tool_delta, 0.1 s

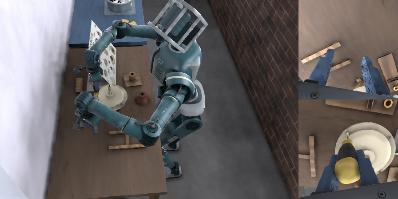R -258 1112 1027, 0 100 -1, -43 1 90, 29. L -244 1090 732, 0 100 1, -82 -1 57, 46. Base. Camera 1371, 2 76 64, 100 -3 0

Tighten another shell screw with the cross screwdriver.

R500498502500500544471 L500500500 B500500500
